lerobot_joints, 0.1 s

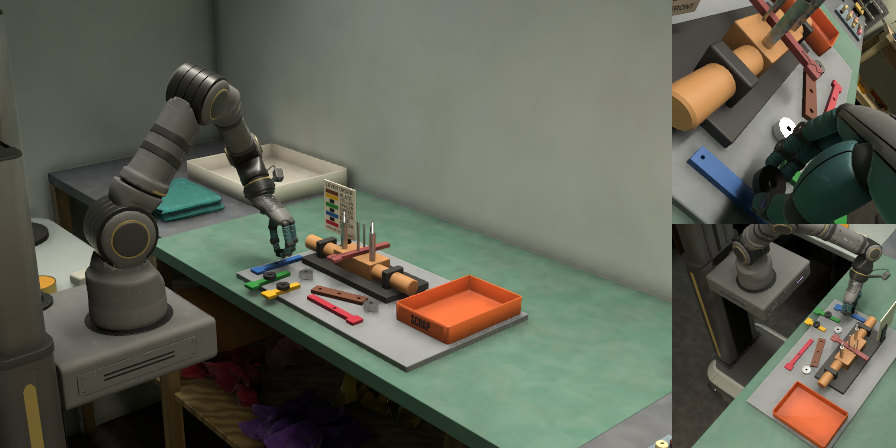R joints 9 32 41 107 -52 81 146, 430 65 49, 0 0 -100, -1 -100 0, 19, tips 13 23 104, 20 54 105, 5 54 105. Torso joints 528. Base. Camera -522 -1301 711, 59 73 -34, 78 -63 -1
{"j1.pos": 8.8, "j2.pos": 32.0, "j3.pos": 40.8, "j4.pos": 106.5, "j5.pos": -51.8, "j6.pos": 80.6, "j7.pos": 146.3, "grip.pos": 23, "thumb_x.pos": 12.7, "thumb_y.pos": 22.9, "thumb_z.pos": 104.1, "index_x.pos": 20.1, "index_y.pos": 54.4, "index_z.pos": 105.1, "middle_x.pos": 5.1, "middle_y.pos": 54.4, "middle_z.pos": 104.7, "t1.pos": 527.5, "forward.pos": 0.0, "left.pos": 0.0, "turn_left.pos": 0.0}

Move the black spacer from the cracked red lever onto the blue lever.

{"j1.pos": 7.4, "j2.pos": 34.1, "j3.pos": 40.2, "j4.pos": 107.3, "j5.pos": -53.3, "j6.pos": 78.8, "j7.pos": 147.8, "grip.pos": 22, "thumb_x.pos": 12.7, "thumb_y.pos": 22.9, "thumb_z.pos": 103.1, "index_x.pos": 20.1, "index_y.pos": 55.4, "index_z.pos": 105.1, "middle_x.pos": 4.1, "middle_y.pos": 54.4, "middle_z.pos": 104.7, "t1.pos": 527.5, "forward.pos": -0.1, "left.pos": -0.1, "turn_left.pos": 0.0}
